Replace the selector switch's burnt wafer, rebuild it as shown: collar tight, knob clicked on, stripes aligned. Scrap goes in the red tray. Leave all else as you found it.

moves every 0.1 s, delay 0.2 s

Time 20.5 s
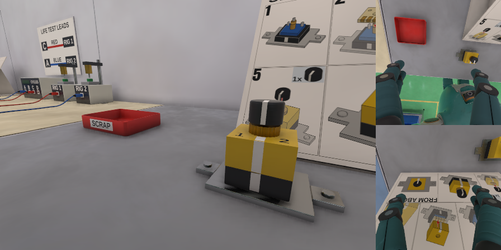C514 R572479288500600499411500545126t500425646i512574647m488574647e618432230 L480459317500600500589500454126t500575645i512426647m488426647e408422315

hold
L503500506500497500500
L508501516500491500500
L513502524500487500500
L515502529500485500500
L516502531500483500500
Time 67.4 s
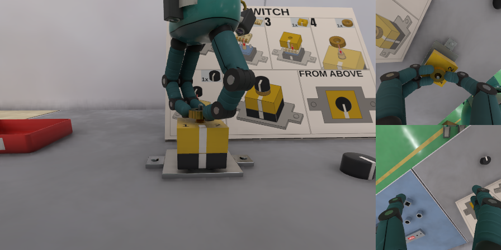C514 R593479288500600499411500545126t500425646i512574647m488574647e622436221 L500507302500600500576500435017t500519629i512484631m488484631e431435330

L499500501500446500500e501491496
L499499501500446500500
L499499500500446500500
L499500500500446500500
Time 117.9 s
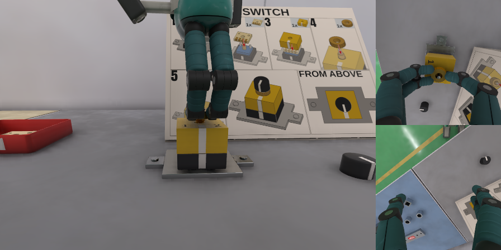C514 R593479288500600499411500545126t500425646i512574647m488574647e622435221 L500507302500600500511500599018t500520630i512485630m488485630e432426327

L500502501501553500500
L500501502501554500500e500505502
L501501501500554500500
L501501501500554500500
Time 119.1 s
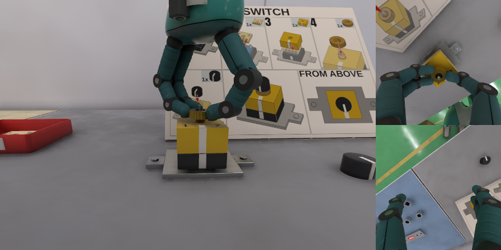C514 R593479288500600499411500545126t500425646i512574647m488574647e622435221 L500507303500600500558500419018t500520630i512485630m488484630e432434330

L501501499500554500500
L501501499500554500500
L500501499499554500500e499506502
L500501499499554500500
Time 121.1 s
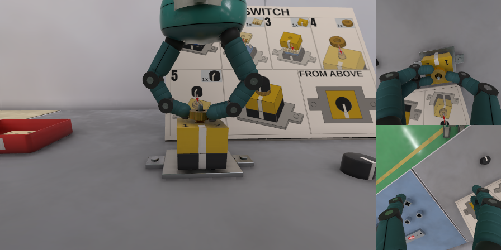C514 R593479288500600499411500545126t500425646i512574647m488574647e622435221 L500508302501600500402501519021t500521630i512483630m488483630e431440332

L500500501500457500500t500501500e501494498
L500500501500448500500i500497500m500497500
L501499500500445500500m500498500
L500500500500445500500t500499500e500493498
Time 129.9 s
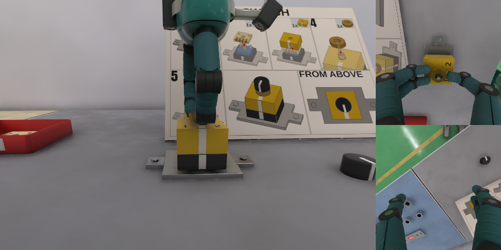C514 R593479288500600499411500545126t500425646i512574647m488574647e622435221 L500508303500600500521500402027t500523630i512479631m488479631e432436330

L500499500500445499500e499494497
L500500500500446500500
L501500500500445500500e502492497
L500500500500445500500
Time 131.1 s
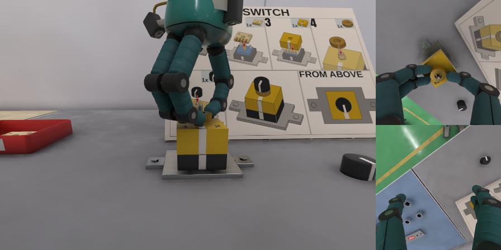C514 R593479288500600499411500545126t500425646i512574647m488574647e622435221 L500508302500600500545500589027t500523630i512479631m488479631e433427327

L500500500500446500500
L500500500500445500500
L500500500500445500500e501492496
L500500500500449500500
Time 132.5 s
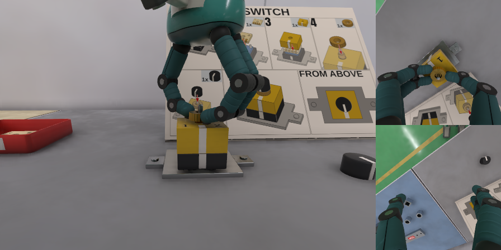C514 R593479288500600499411500545126t500425646i512574647m488574647e622435221 L500508303500600500426500567020t500520630i512482631m488483631e434423325

L501500500500501500500t500497498i500502499m500502499
L500500500500505500500t500492496i500505497m500503497
L500500500500524500500m500503497
L500500500500544500500e497505503
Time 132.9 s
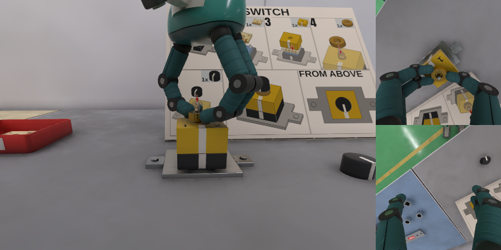C514 R593479288500600499411500545126t500425646i512574647m488574647e622435221 L500508302500600500428500569019t500521629i512484631m488485631e434423325

L500500500500553500500t500492497i500506498m500506498
L500500500500554500500t500491496i500507497m500507497e498506503
L500500500500554500500m500508497
L500500500500555500500t500490495i500508496m500508496e500505502
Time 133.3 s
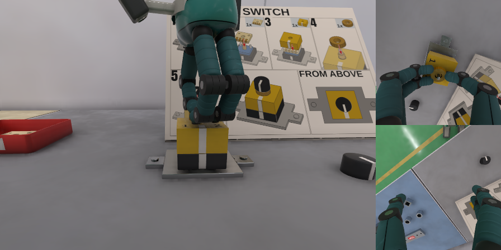C514 R593479288500600499411500545126t500425646i512574647m488574647e622435221 L500508302500600500492500600018t500520629i512484631m488484631e433426326

L500500500500555500500
L500500500501555500500m500509496
L500500501501554500500e500507503
L500500501500554500500
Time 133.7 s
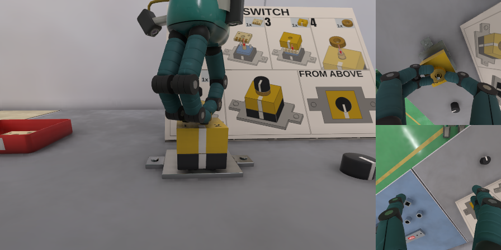C514 R593479288500600499411500545126t500425646i512574647m488574647e622435221 L500508302500600500568500574018t500519629i512484631m488484631e432429328

L500500501500555500500e501504501
L500500501501555500500
L500500501501555500500
L500500501500554500500e499506502
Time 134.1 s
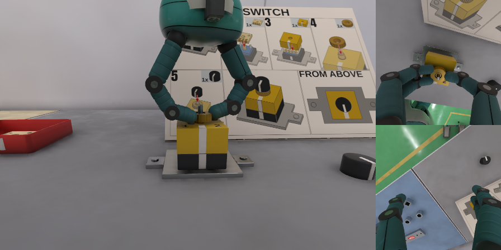C514 R593479288500600499411500545126t500425646i512574647m488574647e622435221 L500508302500600500600500501018t500519629i512484631m488484631e432431329

L501500501500555500500
L501500501500555500500e499504502
L501500501500555499500
L501500501500555499500
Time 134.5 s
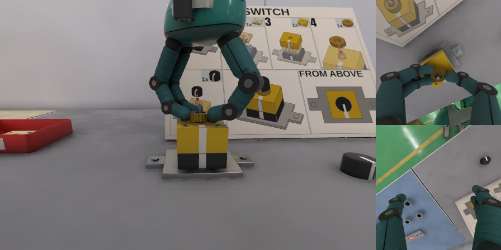C514 R593479288500600499411500545126t500425646i512574647m488574647e622435221 L500508302500600500569500428018t500519629i512484631m488484631e432434330

L501500501500555500500e499505502
L501500501500554500500
L501500500500554500500e500503501
L501500500500555500500
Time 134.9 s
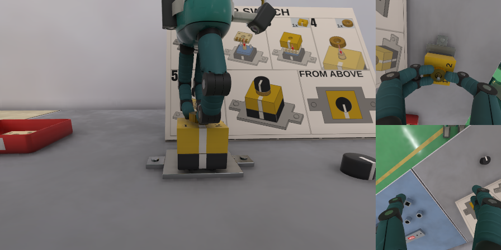C514 R593479288500600499411500545126t500425646i512574647m488574647e622435221 L500508302500600500494500400018t500519629i512485631m488484631e432436331

L501500500500555500500
L501500500499555500500e499506502
L501500500499555500500
L501500500500554500500e500503501
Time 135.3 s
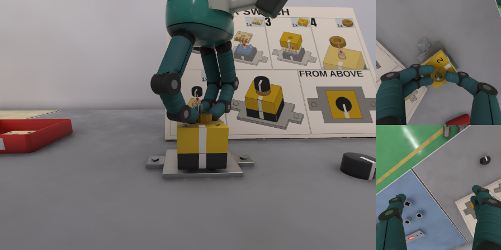C514 R593479288500600499411500545126t500425646i512574647m488574647e622435221 L500509302500600500423500436018t500519629i512485631m488484631e432439331

L501500500500555500500
L501500500500551501500
L500500500500532501500
L500500500500512500500
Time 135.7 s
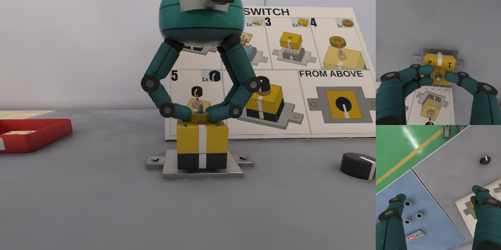C514 R593479288500600499411500545126t500425646i512574647m488574647e622435221 L500509303500600500401500510018t500519629i512485631m488484631e432441332

hold
hold
L500500500500499500500t500493497i500506497m500507497
Lt500498499i500502499m500502499
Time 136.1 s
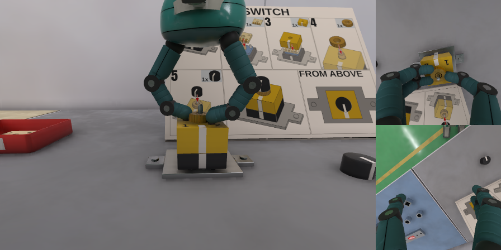C514 R593479288500600499411500545126t500425646i512574647m488574647e622435221 L500509303501600500402501521018t500519629i512485631m488484631e431442332

L500500500500499501500t500501500i500499500m500499500
L500500500500495501500t500502500i500498500m500498500
L500500500500476500500t500503500i500497500m500496500e499495499
L500500500500456500500t500503500i500496500m500496500
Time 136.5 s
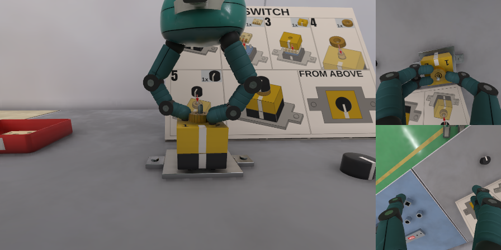C514 R593479288500600499411500545126t500425646i512574647m488574647e622435221 L500508303500600500402500517021t500521630i512483631m488483631e432441332

L500500500500447500500t500503500e501493498
L501500500500446500500t500501500i500497500m500497500
L501500500500446499500t500499500
L500500500500445499500m500499500e499495498
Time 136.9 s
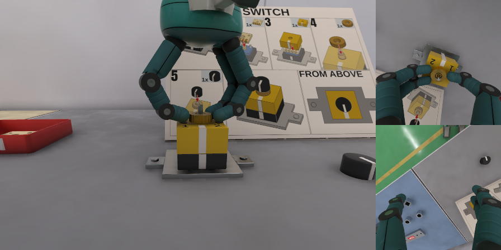C514 R593479288500600499411500545126t500425646i512574647m488574647e622435221 L500509303500600500415500448028t500524630i512479631m488479631e432439331

L499500500500445500500
L500499499500445500500e500493498
L500500500500445500500
L500500500500446500500e500493498
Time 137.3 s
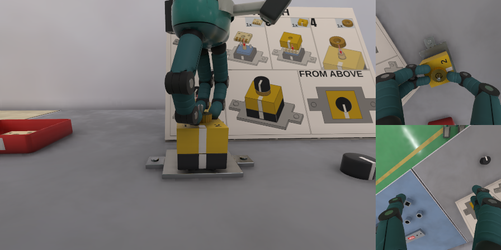C514 R593479288500600499411500545126t500425646i512574647m488574647e622435221 L500508302500600500480500402028t500523630i512478631m488478631e432437331

L500500500500446500500
L500500500500445499500
L500500500500445499500e500494497
L500500500500445500500i500500499
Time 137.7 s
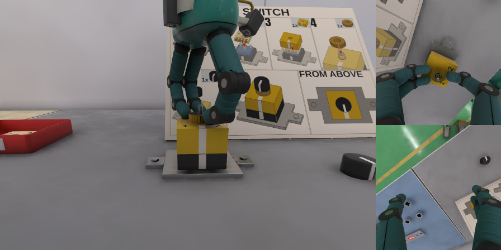C514 R593479288500600499411500545126t500425646i512574647m488574647e622435221 L500509302500600500558500419028t500523630i512478631m488478631e432435330

L501500500500446500500
L500500500500445500500e501492497
L500500500500445500500
L500499500500445500500
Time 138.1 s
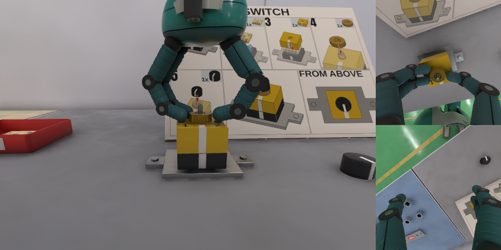C514 R593479288500600499411500545126t500425646i512574647m488574647e622435221 L500509303500600500599500487027t500523630i512478630m488478631e432431329

L500500500500446500500e500494498
L500500500500446500500
L500500499500445500500
L500500500500445499500e501492496
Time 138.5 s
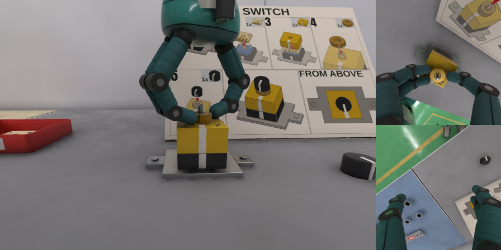C514 R593479288500600499411500545126t500425646i512574647m488574647e622435221 L500508303500600500577500564027t500523630i512478630m488478631e433429328

L500500500500445500500
L500499500500446500500
L500500500500446500500e501494497
L500500500500445500500
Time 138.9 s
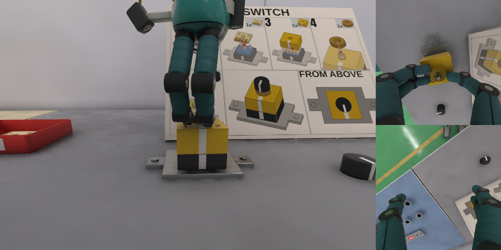C514 R593479288500600499411500545126t500425646i512574647m488574647e622435221 L500508302500600500506500600027t500523630i512478630m488478631e433426327

L500500500500445500500e501493497
L500500500500449499500
L500500500500468499500
hold
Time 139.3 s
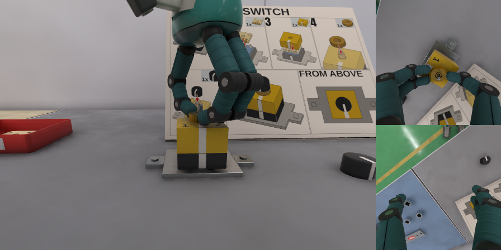C514 R593479288500600499411500545126t500425646i512574647m488574647e622435221 L500508302500600500432500574028t500523630i512478630m488478631e433423325

hold
hold
Lt500495500i500505500m500506499
hold
L500500500500501500500t500501500i500505500
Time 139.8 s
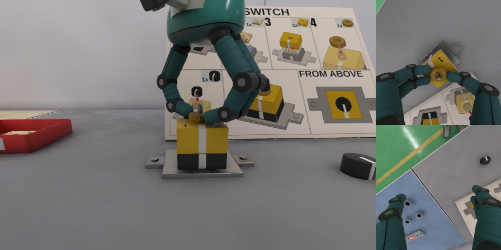C514 R593479288500600499411500545126t500425646i512574647m488574647e622435221 L500508302501600500425500567026t500522630i512479630m488479631e433423325

Lt500502499i500505500m500505500
L501500500500501500500i500500501m500505500
L500500500500505501500i500499500m500502500
L500500500500524501500t500495499i500502499m500501499e500500501
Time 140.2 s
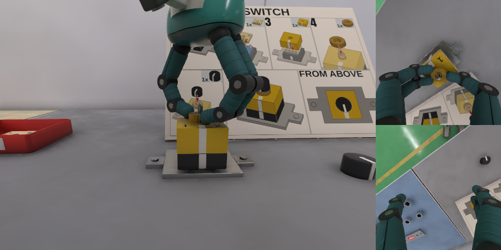C514 R593479288500600499411500545126t500425646i512574647m488574647e622435221 L500508302501600500426500567021t500523629i512484631m488485631e433423325

L500501500500544500500t500492497i500506497m500504497
L499501500500553500500t500494498i500505498m500503498
L499500500500554500500t500494498i500506498e498505502
L499500500500554500500t500494497i500507497m500505497
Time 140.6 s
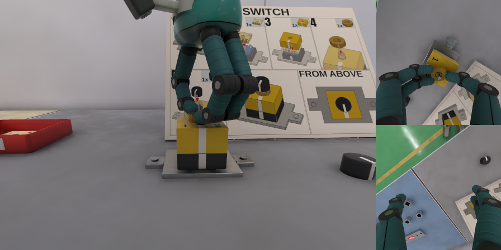C514 R593479288500600499411500545126t500425646i512574647m488574647e622435221 L500508302500600500472500596019t500520629i512483631m488485630e433425326

L499500500500555500500t500493497m500506497
L499500501500555500500t500492496i500509496m500507496e500506502
L499501501501555500500
L500500501501555500500
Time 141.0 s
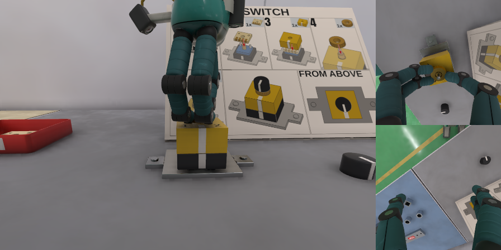C514 R593479288500600499411500545126t500425646i512574647m488574647e622435221 L500508302500600499551500586019t500520629i512483631m488485631e433428327

L500500502500555500500e500506502
L500500502500554500500
L500500502500554500500
L500500502500555500500e498505502
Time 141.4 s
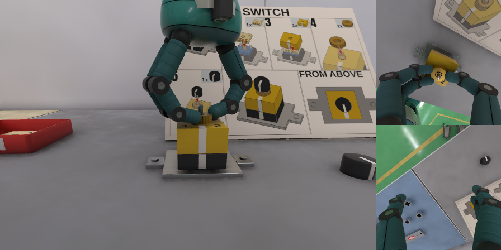C514 R593479288500600499411500545126t500425646i512574647m488574647e622435221 L500509302500600500598500521019t500520629i512483631m488485630e433431328

L501500502500555499500
L501500502500555499500
L501500502500554500500e500505502
L502500502500555500500
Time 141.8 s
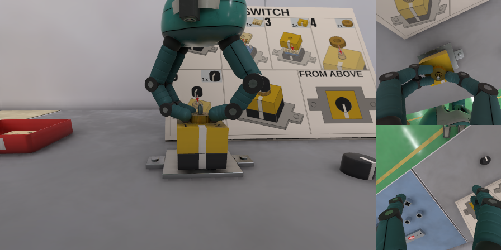C514 R593479288500600499411500545126t500425646i512574647m488574647e622435221 L500509302500600500582500443019t500520629i512483631m488485630e432434330

L502500501500555499500e500504501
L502500501500555499500
L502500501500555500500
L502500500500554500500e501505502
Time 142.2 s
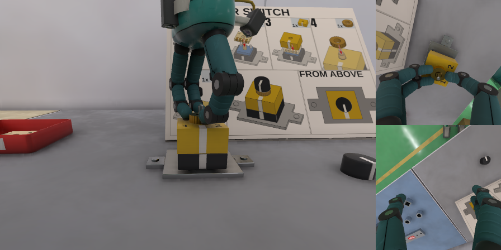C514 R593479288500600499411500545126t500425646i512574647m488574647e622435221 L500509302500600500514500401018t500520629i512483631m488485630e432436330

L502500500500554500500
L502500500500555500500e501505502
L502500500499555500500
L502500499499555500500e501503501
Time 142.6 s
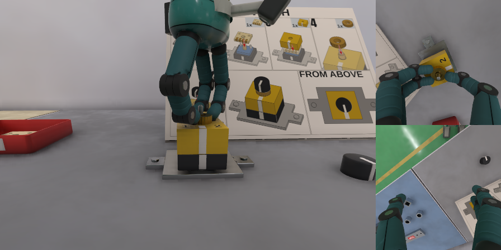C514 R593479288500600499411500545126t500425646i512574647m488574647e622435221 L500509303500600500437500422018t500520629i512483631m488485630e432438331

L501501499500555500500
L501500499500555500500
L501500499500551500500e500505502
L501500499500532500500
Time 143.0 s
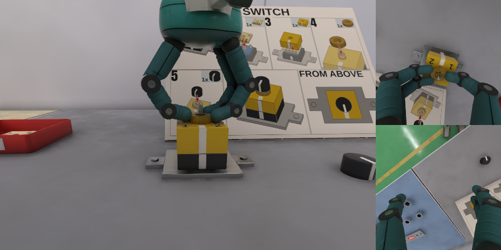C514 R593479288500600499411500545126t500425646i512574647m488574647e622435221 L500509303500600500400500493018t500520629i512483631m488485630e431441332

L500500499500512500500t500494498m500506496
Lt500495499i500507496
Lt500494498i500508495
Lt500495498i500507497m500505497
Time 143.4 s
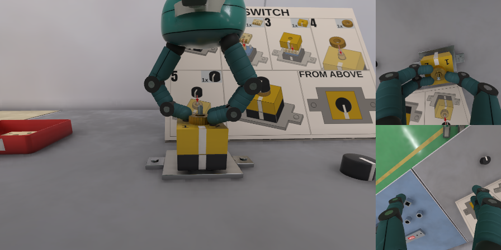C514 R593479288500600499411500545126t500425646i512574647m488574647e622435221 L500509303500600500402500522019t500520629i512483631m488486630e431441332

Lt500498499i500502499m500502499
L500500499500499500500t500501500i500499500m500499500
L500500499500498500500t500502500i500498500m500498500
L500500499500495500500t500503500i500496500m500496500
L500500499500477500500t500503500m500496500
L500500500500457500500e501494498
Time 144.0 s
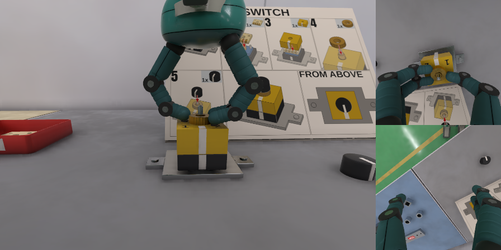C514 R593479288500600499411500545126t500425646i512574647m488574647e622435221 L500509303500600500402500518023t500522629i512481631m488483630e431441332

L500500500500447500500t500499500m500497500
L500500500500446500500t500499500m500497500
L500500500500446500500e500494498
L501500500500445500500
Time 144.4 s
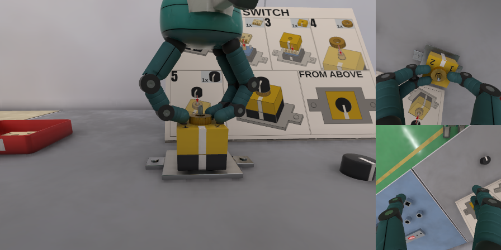C514 R593479288500600499411500545126t500425646i512574647m488574647e622435221 L500509302500600500414500449027t500523629i512479631m488480630e432440332

L500500500500445500500
L500500500500446500500e500494498
L500500500500446500500
L500499500500446500500
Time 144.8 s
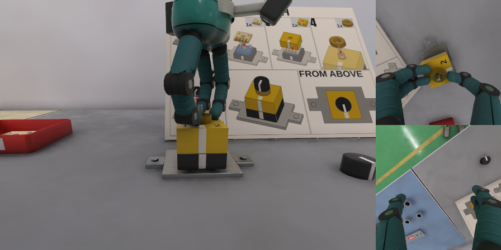C514 R593479289500600499411500545126t500425646i512574647m488574647e622435221 L500509302500600500478500402028t500523629i512479631m488478631e432437331

L500500500500446500500e500493498
L500500500500446500500
L500499500500446500500
L500500500500446500500e501495498
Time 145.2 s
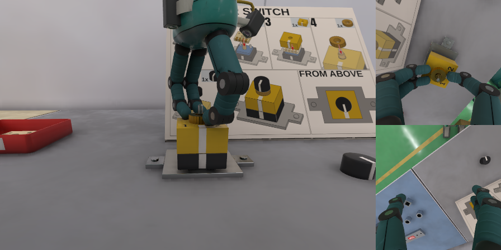C514 R593479288500600499411500545126t500425646i512574647m488574647e622435221 L500509302500600500556500417028t500523629i512479631m488478631e432434330

L500500500500445500500
L500500500500445500500e501492497
L500500500500446500500
L500500500500446500500
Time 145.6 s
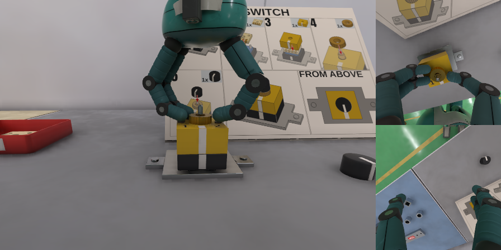C514 R593479288500600499411500545126t500425646i512574647m488574647e622435221 L500509302500600500599500484028t500523629i512479631m488478631e432432329

L500500500500445500500e501493497
L500500500500449500500
L500499499500469500500
L500500500500489500500
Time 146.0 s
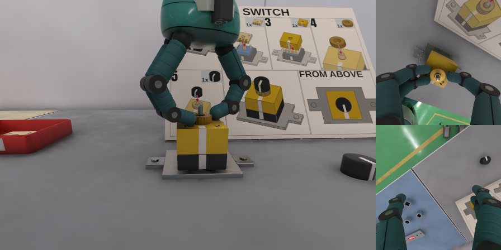C514 R593479288500600499411500545126t500425646i512574647m488574647e622435221 L500509303500600500581500559028t500523629i512479631m488478631e432429328

hold
L500500500
Lt500495500i500505499m500504500
Lt500494500m500505500
Li500505500m500505500
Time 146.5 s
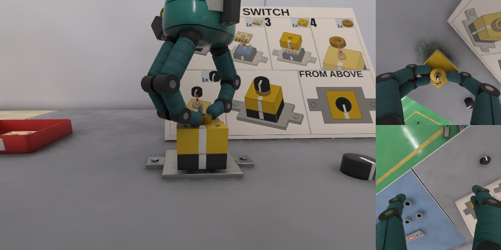C514 R593479288500600499411500545126t500425646i512574647m488574647e622435221 L500509302500600500574500567027t500523629i512479631m488478631e432429328

L500500500500501500500t500502500i500505500m500505500
Lt500500499i500501499m500501499
L500500500500501500500t500496497i500504497m500503498
L501500501500505500500t500491496i500506497m500505497
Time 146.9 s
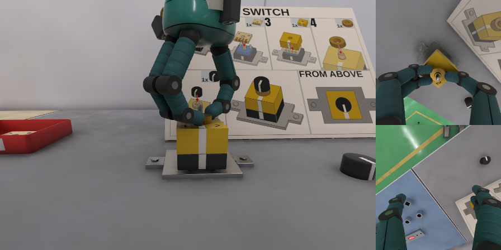C514 R593479288500600499411500545126t500425646i512574647m488574647e622435221 L500509302500600500575500566021t500521630i512483631m488483631e432429328

L501500500500522500500t500491496i500507497m500506497
L500500500500541500500t500491496i500509496m500508497e500503501
L500500500500550500500
L500501501500552500500
